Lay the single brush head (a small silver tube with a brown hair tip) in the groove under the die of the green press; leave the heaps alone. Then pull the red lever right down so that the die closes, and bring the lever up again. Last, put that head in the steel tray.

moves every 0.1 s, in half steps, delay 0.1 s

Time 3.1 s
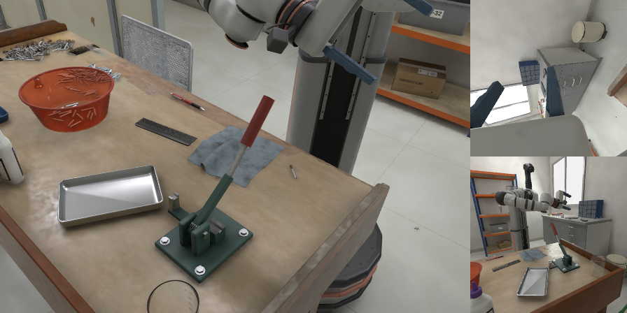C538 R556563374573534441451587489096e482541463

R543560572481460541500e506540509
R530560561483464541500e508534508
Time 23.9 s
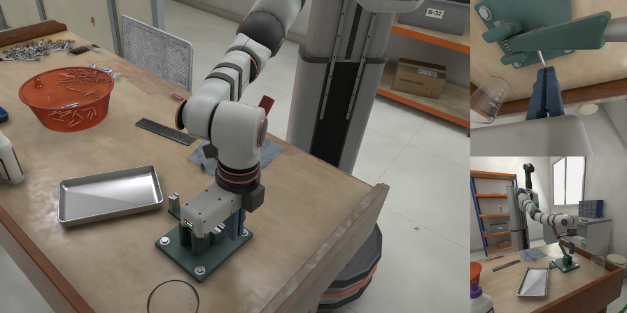C538 R508630358501600499566501575004e517568425

R491456488497504495500
R473460498497506495500
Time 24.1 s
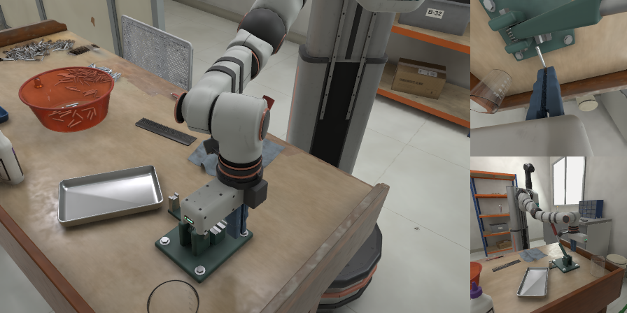C538 R507625356502600497567500574004e516566424

R458468512497508495500
R439480530501508496500
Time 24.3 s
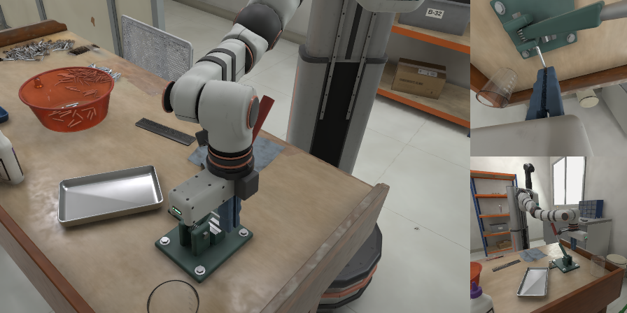C538 R502621357504600496569500572004e513565425

R422492545504508499500
R417506558505504503500
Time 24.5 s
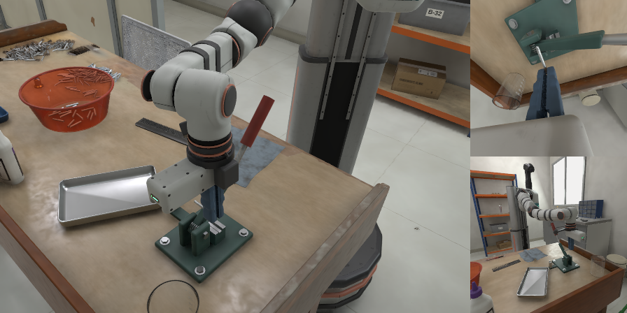C538 R493620361505600497571498570004e508563427

R417518566503500505500
R418528570503494505500
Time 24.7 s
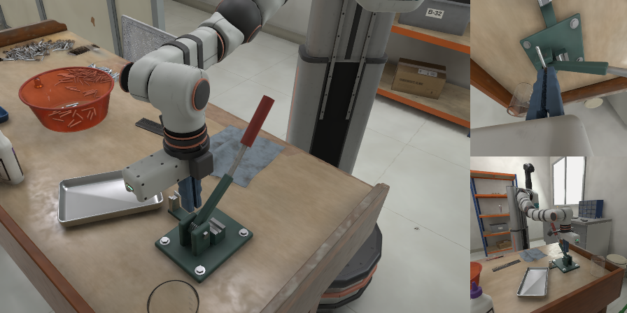C538 R486622367504600499572498570004e506563430

R422534571503490505500
R428540572501488506500
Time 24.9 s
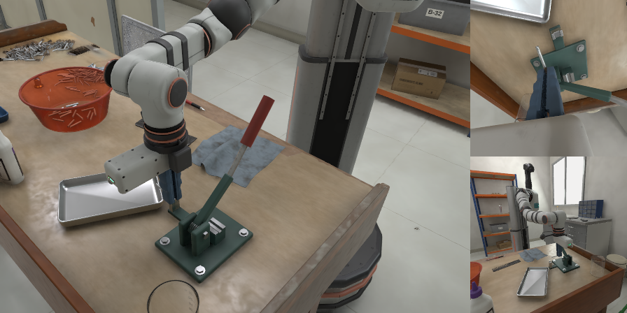C538 R475627376502600500569499573004e500564437

R438542570499486504500
R451540565
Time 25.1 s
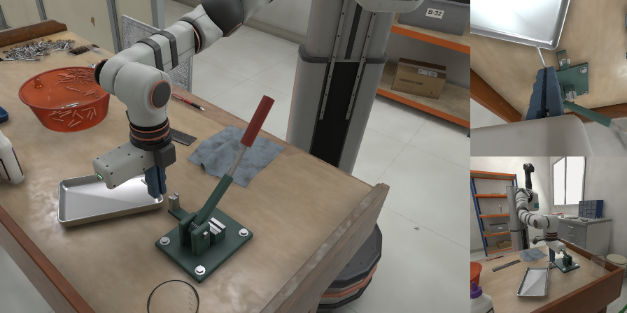C538 R467631384500600500565500576004e496564443

R466534555499498502500
R477524542499502502500
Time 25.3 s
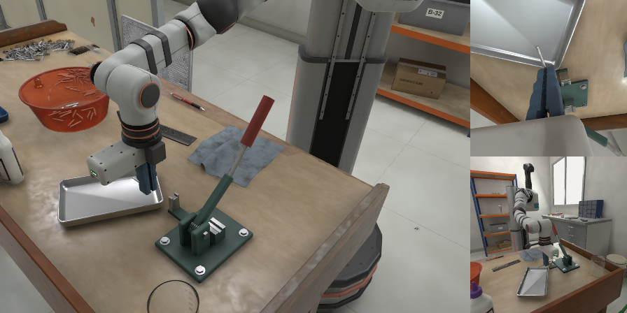C538 R463636390499600500564501577004e494565447

R487516532500506500500
R496508517
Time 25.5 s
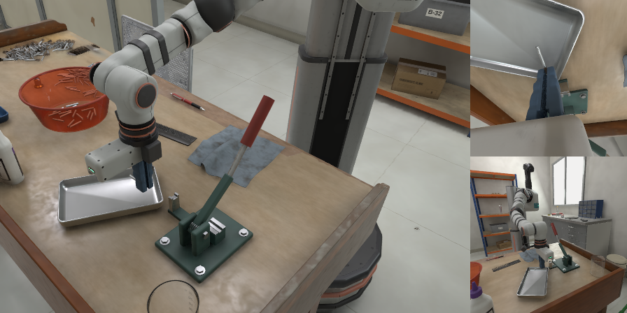C538 R461637393499600499565501576004e494565449

R501502506
hold
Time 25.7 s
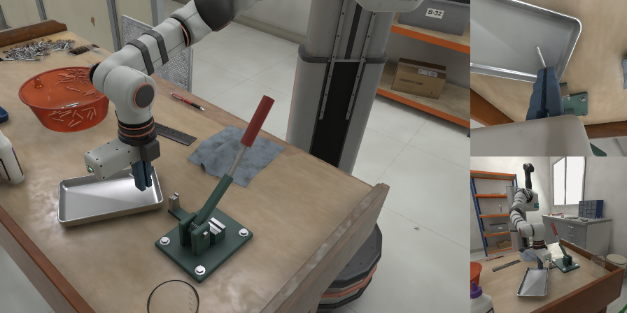C538 R461638394500600500566501575004e493565450

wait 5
R504512501
R504524501
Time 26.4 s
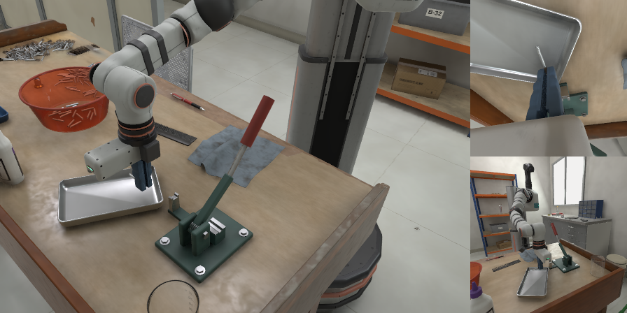C538 R461638394499600500566501575004e494566449

R502526500
R500522500
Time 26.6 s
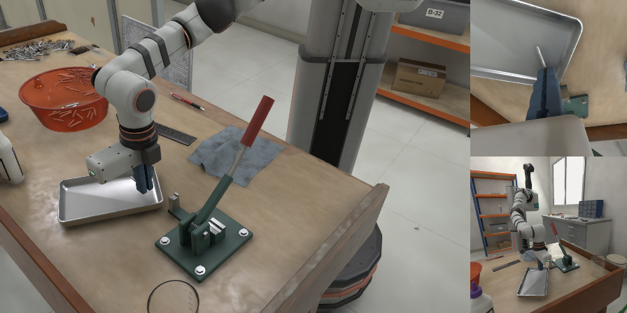C538 R461642394500600500566500575004e495566448

R502516501
R502510501
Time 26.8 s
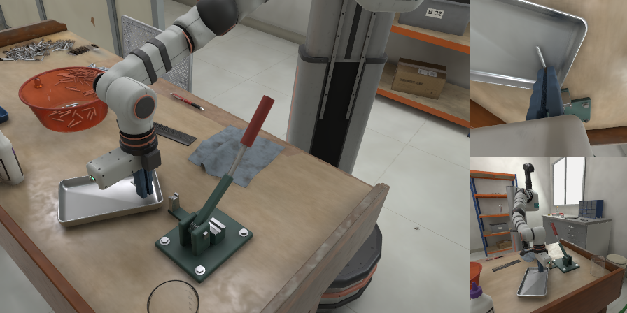C538 R461644394500600500566500575004e496567446

R504506501
R504500501500500500510
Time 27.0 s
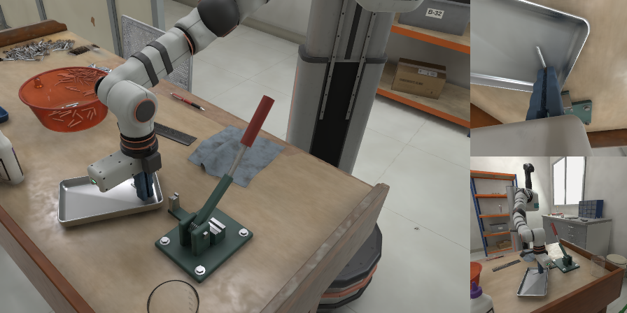C538 R461645394500600500566500575004e496567446

R502498501500500500507
hold
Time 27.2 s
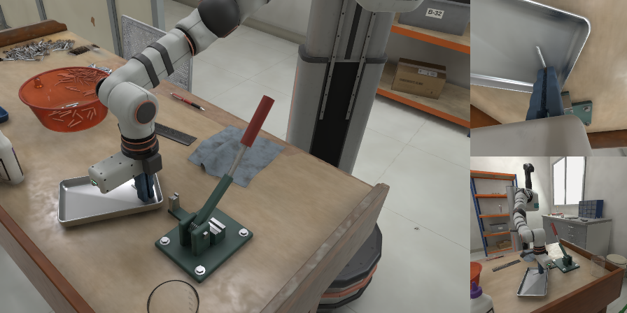C538 R461645394500600500566500575016e496567446

hold
hold
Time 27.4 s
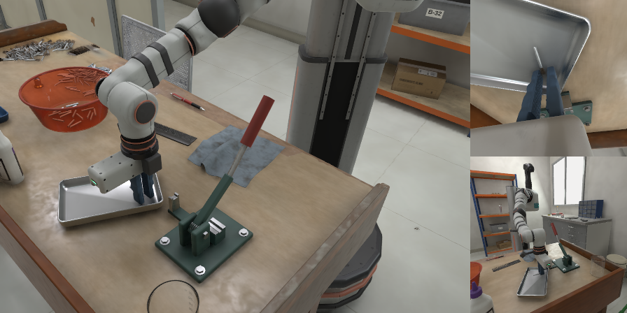C538 R461645394500600500566500575013e496567446

hold
R503480503
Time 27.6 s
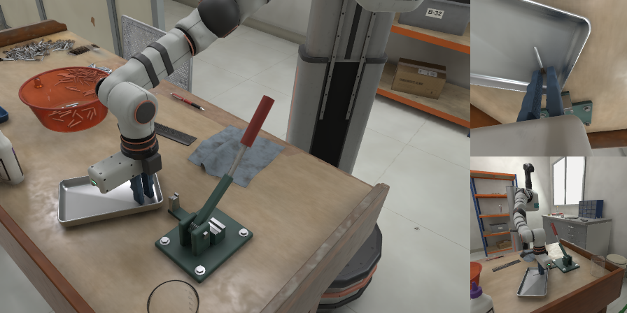C538 R461645394500600500566500575013e496567446

R503458503
R508440508
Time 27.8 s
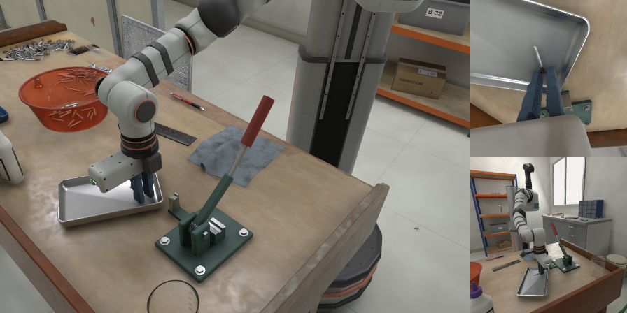C538 R461643394500600500566500575013e494566449

R516432515500500500537
R521434520
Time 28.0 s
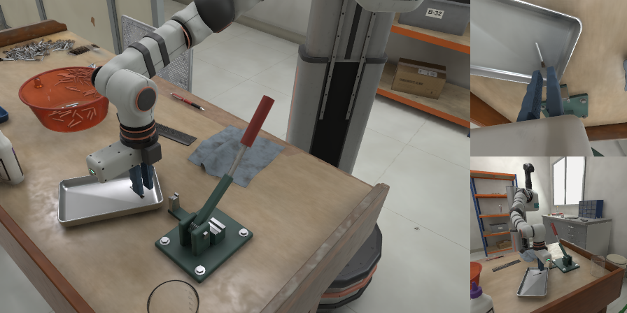C538 R462636395499600499566501575013e491564454

R521440522500500498540
R519452518500500498540
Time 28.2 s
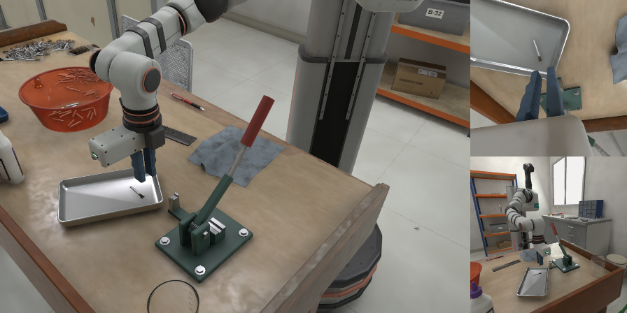C538 R464629397499600499566501575036e487559459

R515466513501500498540
R510482506501500498533
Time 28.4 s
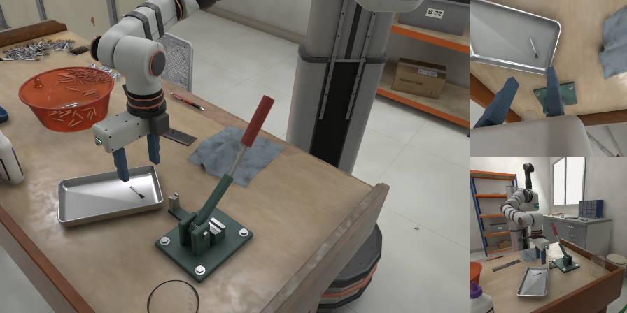C538 R466624399499600499566501575068e485555461

hold
hold
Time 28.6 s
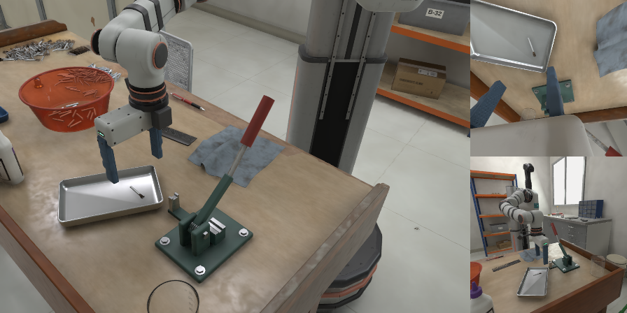C538 R467623399500600499566501575096e485554462

hold
hold
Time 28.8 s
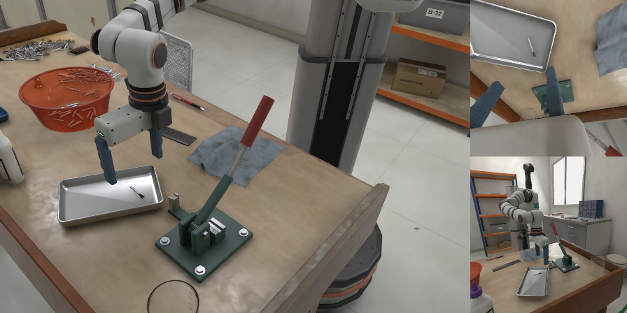C538 R467623399500600500566500575096e485554461

hold
hold
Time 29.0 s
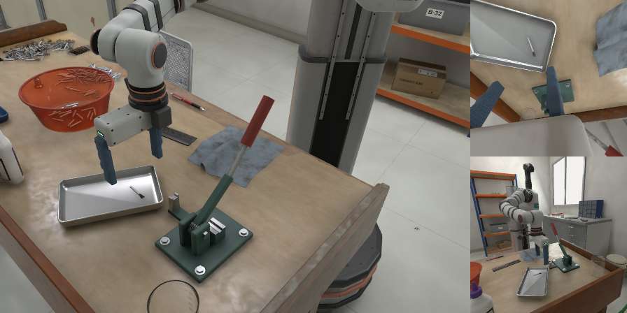C538 R467623399500600500566500575096e485554461

hold
hold
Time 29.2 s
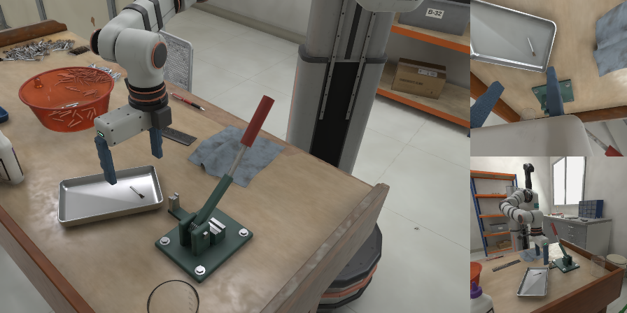C538 R467623399500600500566500575096e485554461

hold
hold
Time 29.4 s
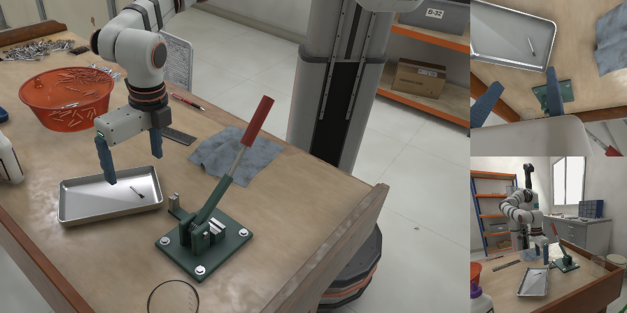C538 R467623399500600500566500575096e485554461

done
